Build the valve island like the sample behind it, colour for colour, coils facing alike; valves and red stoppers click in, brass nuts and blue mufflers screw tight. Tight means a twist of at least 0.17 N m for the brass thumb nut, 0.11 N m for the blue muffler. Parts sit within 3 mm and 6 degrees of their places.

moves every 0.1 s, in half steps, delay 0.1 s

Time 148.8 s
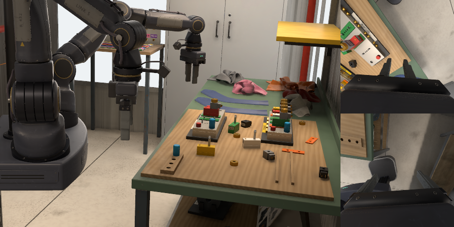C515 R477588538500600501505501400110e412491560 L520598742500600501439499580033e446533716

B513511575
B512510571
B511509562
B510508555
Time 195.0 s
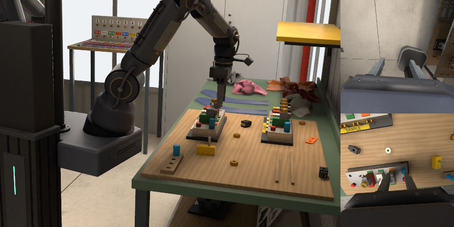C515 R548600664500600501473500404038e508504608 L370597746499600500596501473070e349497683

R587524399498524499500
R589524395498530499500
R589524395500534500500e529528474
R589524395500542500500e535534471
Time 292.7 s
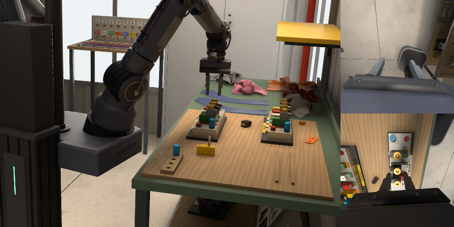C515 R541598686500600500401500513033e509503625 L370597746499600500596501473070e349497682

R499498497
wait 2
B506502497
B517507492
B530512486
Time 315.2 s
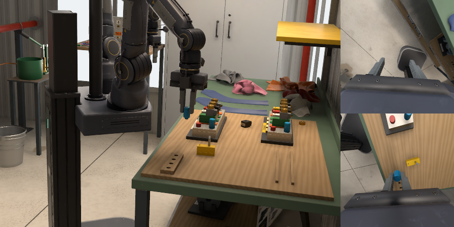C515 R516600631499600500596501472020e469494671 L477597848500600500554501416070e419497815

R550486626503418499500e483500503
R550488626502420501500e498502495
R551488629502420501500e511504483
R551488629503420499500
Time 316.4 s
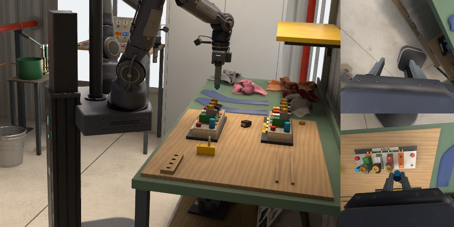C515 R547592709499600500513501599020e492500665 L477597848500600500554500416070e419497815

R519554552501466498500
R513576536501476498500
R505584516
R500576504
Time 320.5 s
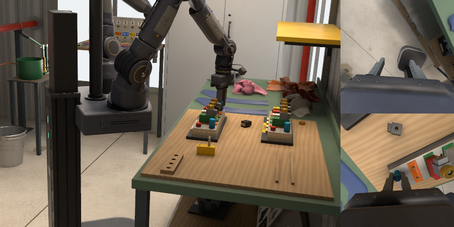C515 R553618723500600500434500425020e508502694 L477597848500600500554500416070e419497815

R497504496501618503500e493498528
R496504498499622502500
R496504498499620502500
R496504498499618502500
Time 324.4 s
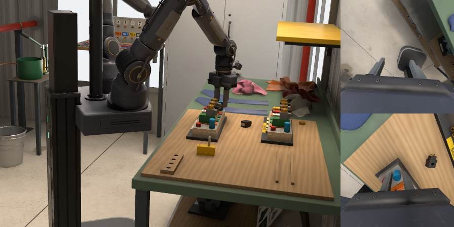C515 R553618722500600500579500439030e512505684 L477597848500600500554500416070e419497815

R498500499500380500500
R498498499500380500500
R498498499501382498500
R498498499501378498500
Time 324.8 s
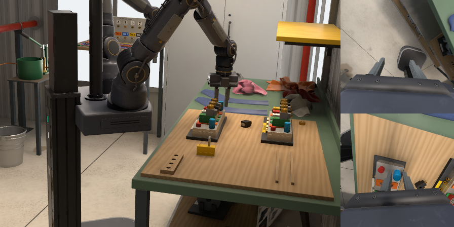C515 R553618722499600500600501510030e514507679 L477597848500600500554500416070e419497815

R498500499500380500500
R498500499500380500500
R498500499502378501500
R498498499502384501500
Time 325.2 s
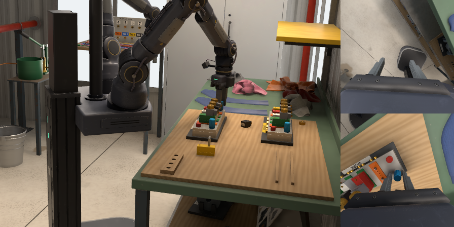C515 R553618722499600500548500588030e516510675 L477597848500600500554500416070e419497815

R498498499501406498500
R498498499501434498483
R498500499500466500500
R498500499500488500500
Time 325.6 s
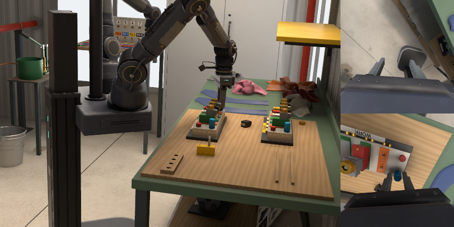C515 R553618722500600500482500598030e517512671 L477597848500600500554500416070e419497815

R500500500500498500500
R499498497
hold
R499498497500504500500
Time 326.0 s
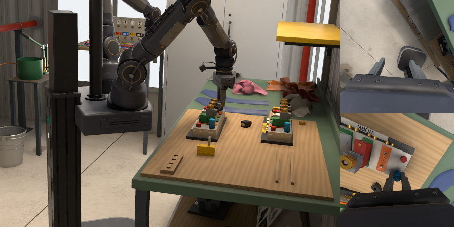C515 R553618723499600500476499597020e518513671 L477597848500600500554500416070e419497815

R499498497500520500500
R499498497500544500504
R499498497500576500500
R499498497500598500500
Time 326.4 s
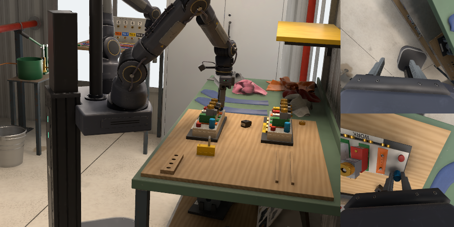C515 R553618723499600500490499600020e517512671 L477597848500600500554500416070e419497815

R499498497500610500500
R499500497499616502500
R499500497499616502500
R500500496499614502500
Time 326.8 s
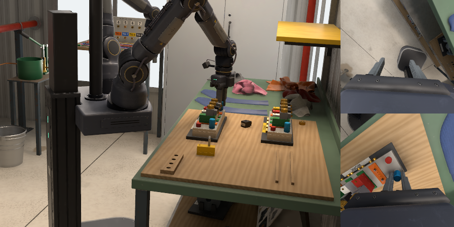C515 R553618723499600501568500573020e516509676 L477597848500600500554500416070e419497815

R500500496499614502500
R500500496499616502500
R500500496499616502500
R499500497499614502500
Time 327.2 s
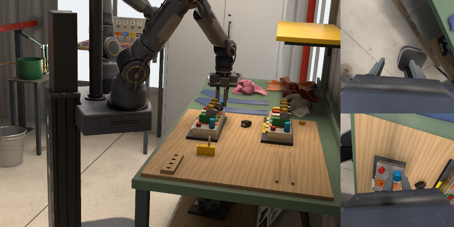C515 R553618723500600501600500500020e514507680 L477597848500600500554500416070e419497815

R499500497499614502500
R497500496499612502500
R497500496499614502500e495494520
R497500496499614502500
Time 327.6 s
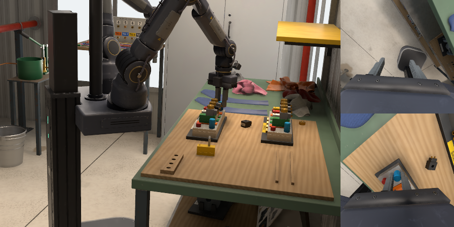C515 R553618723500600501569500428020e511505685 L477597848500600500554500416070e419497815

R497500496499616502500
R497500496499616502500
R497500496501614503500
R497500496501614503500
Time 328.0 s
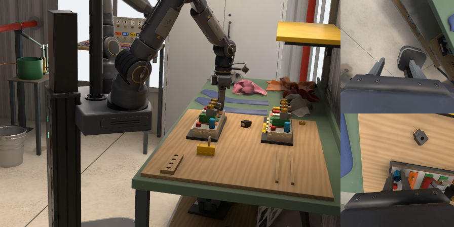C515 R553618723500600500494500400020e509503690 L477597848500600500554500416070e419497815

R497500496501614503500
R499500497499612502500
R499500497499614502500
R499500497500612500500
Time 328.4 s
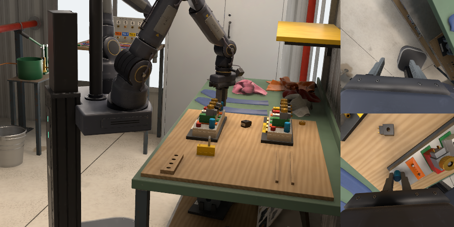C515 R553618723500600500422500437020e507502696 L477597848500600500554500416070e419497815

R499500497500612500500
R499500497499612502500
R499500497499614502500
R499500497500614500500
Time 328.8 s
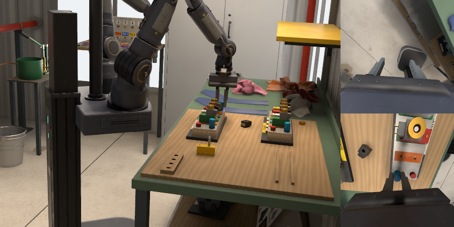C515 R553618723500600500401499512020e505501703 L477597848500600500554500416070e419497815

R499500497500614500500e487502538
R499500497499608502500
R499500497499588502500
R499500497499562502500e489506544
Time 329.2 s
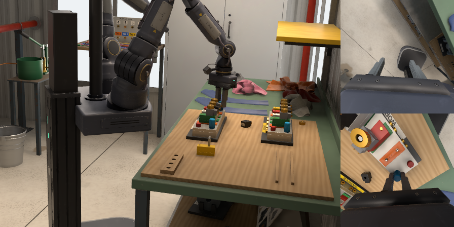C515 R553618723500600501439499579020e502502711 L477597848500600500554500416070e419497815

R499500497500532500500
hold
R499500497500502500500
hold
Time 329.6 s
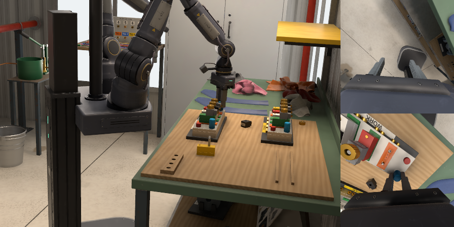C515 R553618723500600501457499590020e500502717 L477597848500600500554500416070e419497815

hold
R499500497500498500510
R499500497500498500509
hold
hold
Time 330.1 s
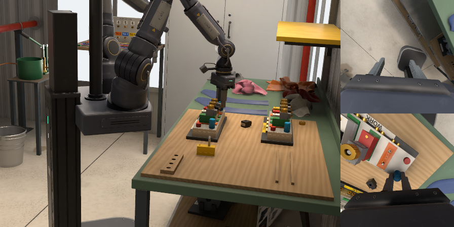C515 R553618723500600501456499590020e500502717 L477597848500600500554500416070e419497815

R499498497500496500500
R498498499500478500500
R498498499500454500500
R498500499500420500500
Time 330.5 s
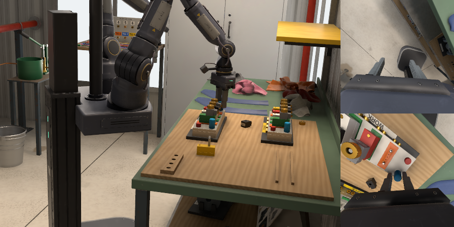C515 R553618722500600500451500587029e501502716 L477597848500600500554500416070e419497815

R499500497500396500500
R499498497500382500500
R498498499503380499500
R498498499503382499500
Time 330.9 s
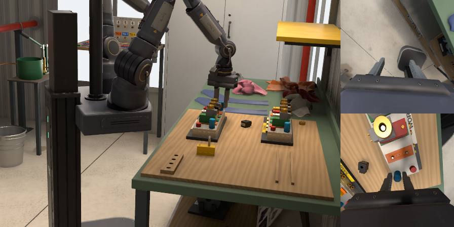C515 R553619722499600500407499536029e503501708 L477597848500600500554500416070e419497815

R498498499500380500500
R498498499500382500500
R498500499500380500500
R499500497500382500500
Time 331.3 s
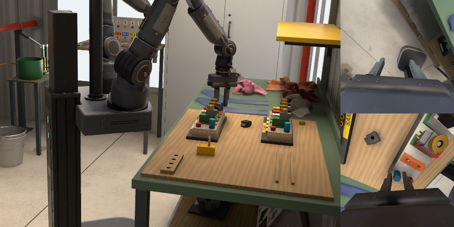C515 R553618722499600500407499463029e506502700 L477597848500600500554500416070e419497815

R499498497500382500500
R498498499502382501500
R498498499502380501500
R498498499501382498500
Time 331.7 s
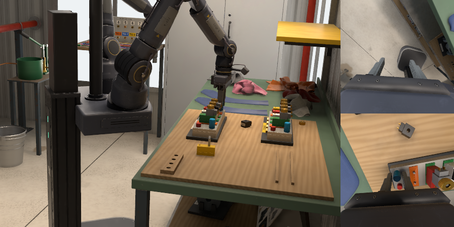C515 R553618722499600500478500402029e509503693 L477597848500600500554500416070e419497815

R498498499501380498500
R498500499500382500500
R499500497500382500500
R499500497500380500500
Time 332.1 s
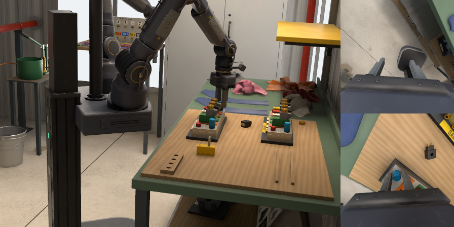C515 R553618722500600500559500419029e511504687 L477597848500600500554500416070e419497815

R498498499500378500500
R498500499500380500500
R498500499500380500500
R498500499502382501500
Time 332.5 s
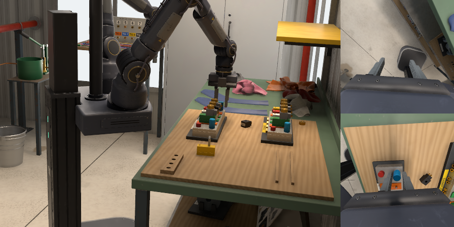C515 R553618722499600500598500482029e513506682 L477597848500600500554500416070e419497815

R498498499503382499500
R498498499501380498500
R498498499501378498500
R498500499500382500500
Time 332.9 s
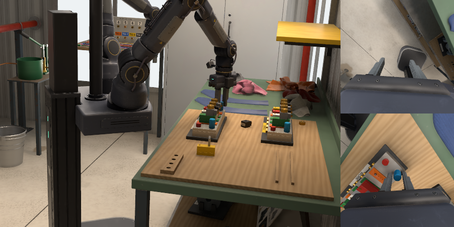C515 R553618722500600500570500571029e515509677 L477597848500600500554500416070e419497815

R498500499500382500500
R498498499500404500500
R498498499501432498484
R498498499500464500500
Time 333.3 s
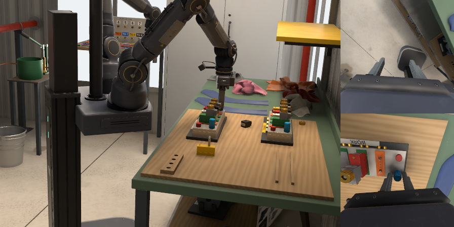C515 R553619722499600500506500600029e517511673 L477597848500600500554500416070e419497815

hold
R498500499500498500500
hold
hold
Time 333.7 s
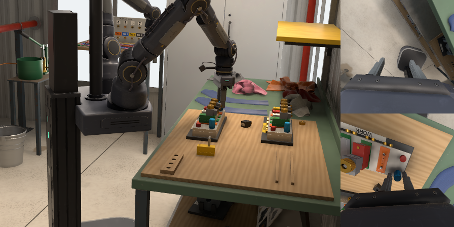C515 R553619722499600500483500598029e518512672 L477597848500600500554500416070e419497815

hold
hold
hold
hold
R499498497500504500500
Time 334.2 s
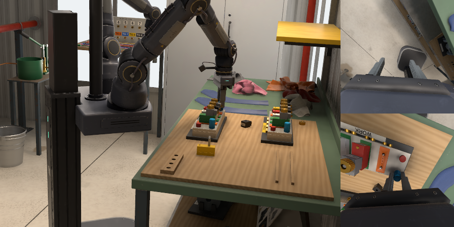C515 R553619723499600500483500598020e517512672 L477597848500600500554500416070e419497815

R499498497500522500504
R499500497500544500500
R499500497500572500500
R499500497500598500500
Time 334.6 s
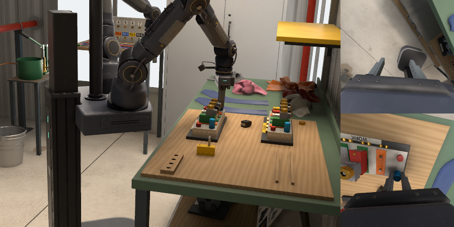C515 R553619723499600500504500600020e517511673 L477597848500600500554500416070e419497815

R499500497500610500500
R499500497500616500500
R500500496499616502500
R500500496499614502500
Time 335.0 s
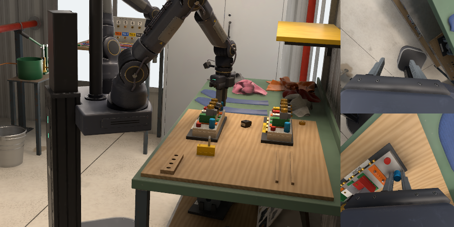C515 R553619723500600500574500567020e515509677 L477597848500600500554500416070e419497815

R500500496500614500500
R500500496499616502500
R500500496499614502500
R499500497499614502500
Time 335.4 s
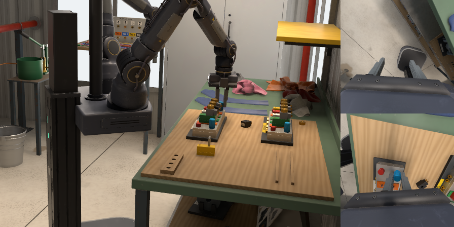C515 R553619723500600501600500503020e513506681 L477597848500600500554500416070e419497815

R499500497499616502500
R497500496499614502500
R497500496499614502500
R497500496499616502500
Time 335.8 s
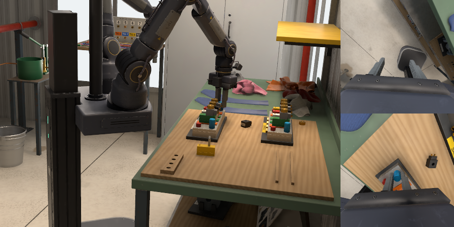C515 R553619723500600501564500423020e511504686 L477597848500600500554500416070e419497815

R497500496499616502500
R497500496499614502500
R497500496499614502500
R497500496499614502500
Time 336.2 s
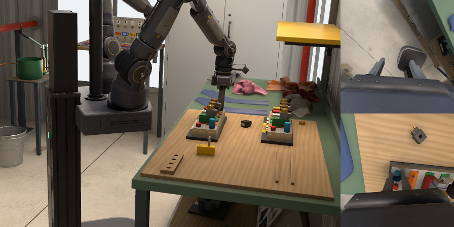C515 R553619723500600500486500401020e509503692 L477597848500600500554500416070e419497815

R497500496499612502500
R497500496499614502500
R497500496499614502500e493498528
R499500497499614502500
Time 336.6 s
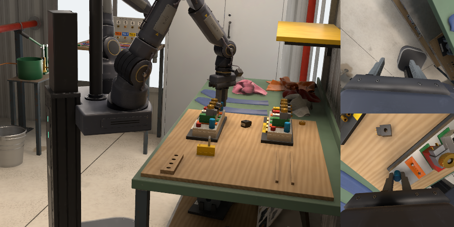C515 R553619723500600500419500442020e507502698 L477597848500600500554500416070e419497815

R499500497500614500500
R499500497500614500500
R499500497499612502500
R499500497500612500500
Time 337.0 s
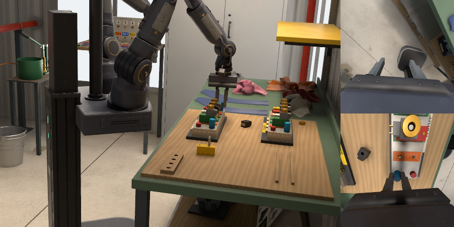C515 R553619723500600500402500520020e504501705 L477597848500600500554500416070e419497815

R499500497500614500500
R499500497499610502500
R499500497500588500500
R499500497500562500500e489510544
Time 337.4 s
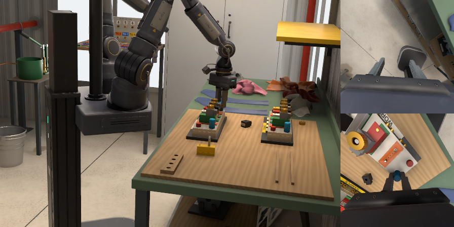C515 R553619723500600500444500583020e501502714 L477597848500600500554500416070e419497815

R499500497500534500500
hold
hold
R499500497500500500510
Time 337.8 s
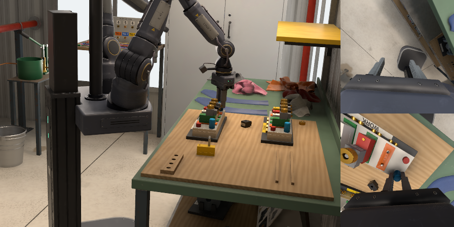C515 R553619723500600500463500593020e499503720 L477597848500600500554500416070e419497815

R499500497500500500509
hold
hold
R499500497500496500500
R498498499500478500500
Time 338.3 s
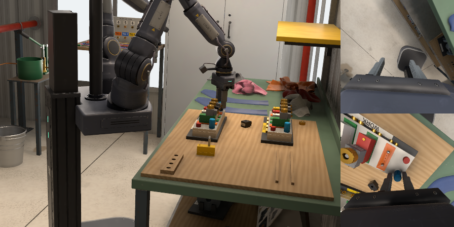C515 R553619722500600500463500593029e500503720 L477597848500600500554500416070e419497815

R498498499500456500500
R498498499500426500500
R499500497500402500500
R499498497502390501500
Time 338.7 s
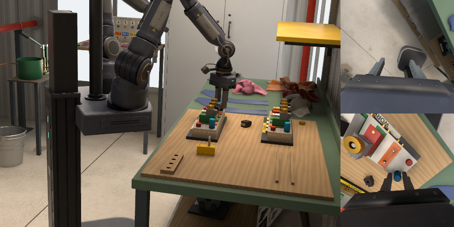C515 R553619722500600500437500578029e501503717 L477597848500600500554500416070e419497815

R498498499502388501500
R498498499501386498500
R498498499501388498500
R499498497500386500500
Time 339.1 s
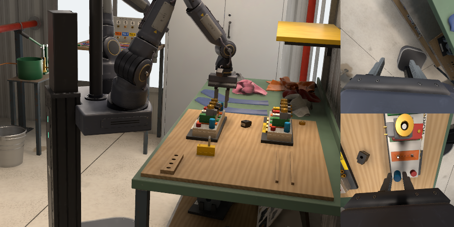C515 R553619722499600500400499509029e504501707 L477597848500600500554500416070e419497815

R499500497500388500500
R498500499502386501500
R498498499502392501500
R498498499500410500500
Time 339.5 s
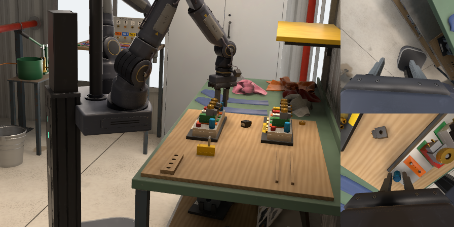C515 R553619722499600500425500434029e506502699 L477597848500600500554500416070e419497815

R498498499501438498484
R498500499500468500500
R499500497500488500500
hold
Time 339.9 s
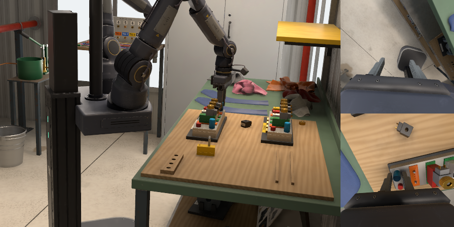C515 R553619722500600500464500407029e508502695 L477597848500600500554500416070e419497815

hold
hold
R496498498500504500500
R496498498500522500500
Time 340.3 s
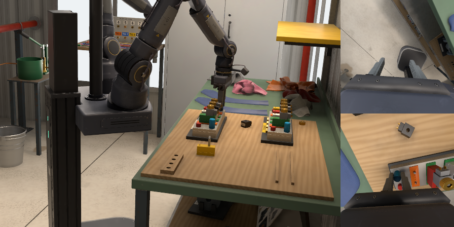C515 R553619723500600500466500406020e508502695 L477597848500600500554500416070e419497815

R496500498500546500504
R496500498500578500500
R496500498499602502500
R496500498499612502500
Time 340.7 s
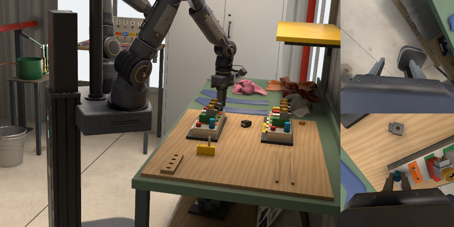C515 R553619722500600500438500421020e507502698 L477597848500600500554500416070e419497815

R496500498500616500500
R496500498499618502500
R499500497499614502500
R499500497500594500500
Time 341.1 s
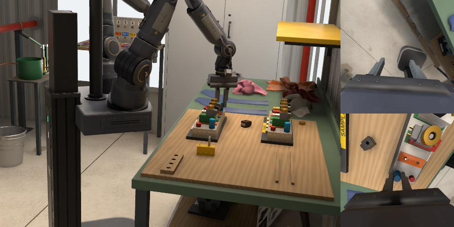C515 R553619723500600500402500480020e504501705 L477597848500600500554500416070e419497815

R499500497500568500500
R499500497500536500500
hold
hold
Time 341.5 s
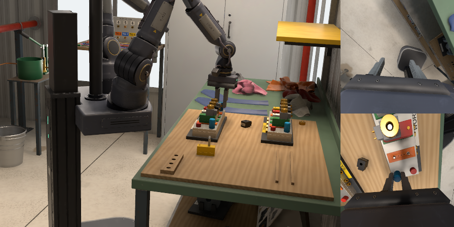C515 R553619722499600500408499539020e502502711 L477597848500600500554500416070e419497815

R498500499500522500500
R498500499500548500500
R500500500500578500500
R499500497499596502500
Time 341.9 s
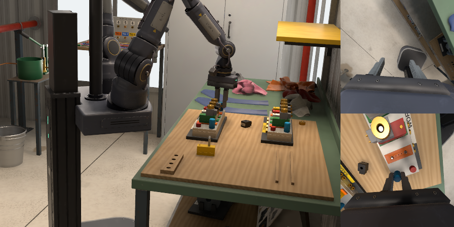C515 R553619722500600501415499553020e502502713 L477597848500600500554500416070e419497815

R501500498500588500500
R501500498500566500500
R499500497500544500500e491510531
R499500497500528500500
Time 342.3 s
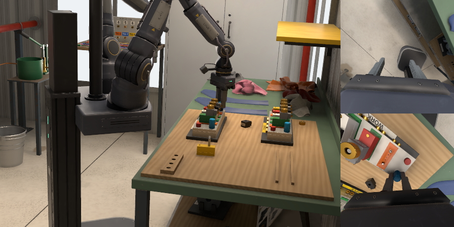C515 R553619723500600501454499589020e500503720 L477597848500600500554500416070e419497815

hold
R499500497500506500500
hold
hold
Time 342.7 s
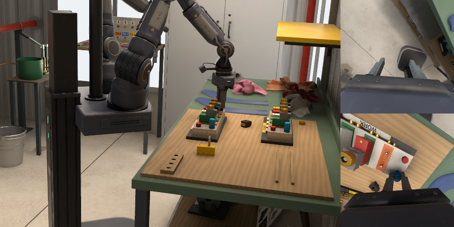C515 R553619723500600500469499595020e498504723 L477597848500600500554500416070e419497815

R499500497500500500510
R499500497500500500509
hold
hold
hold
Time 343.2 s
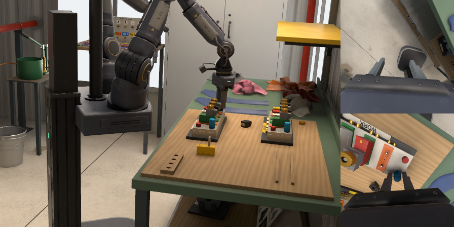C515 R553619722500600500469500595029e498504723 L477597848500600500554500416070e419497815

hold
R499488497e491500509
R499474497e482496513
R499450497e469490509
R498436495500498500500e462486505
